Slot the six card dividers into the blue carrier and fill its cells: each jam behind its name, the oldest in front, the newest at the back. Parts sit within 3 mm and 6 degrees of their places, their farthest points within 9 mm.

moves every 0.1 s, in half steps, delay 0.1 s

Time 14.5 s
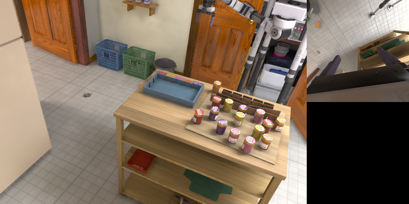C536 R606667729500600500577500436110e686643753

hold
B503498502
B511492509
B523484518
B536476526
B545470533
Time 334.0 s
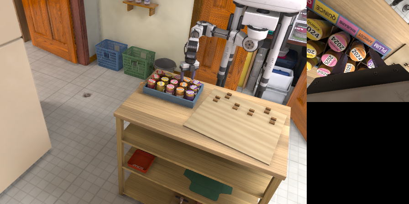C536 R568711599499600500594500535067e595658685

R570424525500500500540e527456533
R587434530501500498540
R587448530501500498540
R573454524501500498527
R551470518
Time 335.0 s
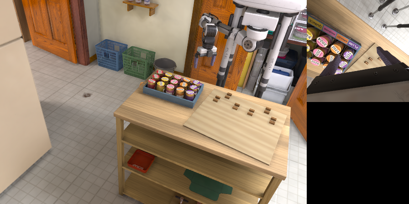C536 R591693607500600501594500535110e603649695

hold
hold
hold
hold
hold
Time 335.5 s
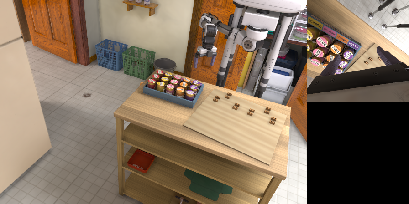C536 R591693607500600501594500535110e603649695

done
